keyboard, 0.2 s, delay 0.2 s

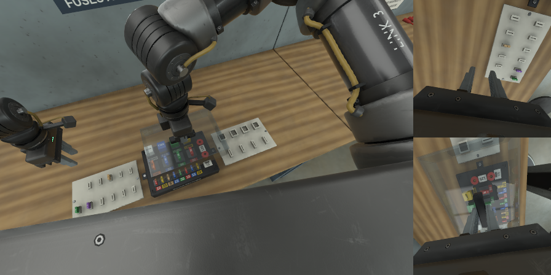R -73 432 244, 1 100 0, 37 0 -93, 17. L -426 486 194, 0 100 0, 34 0 -94, 32. Base. Camera 602, 0 88 48, 100 0 0

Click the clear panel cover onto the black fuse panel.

R> a3 f20 s3 x17
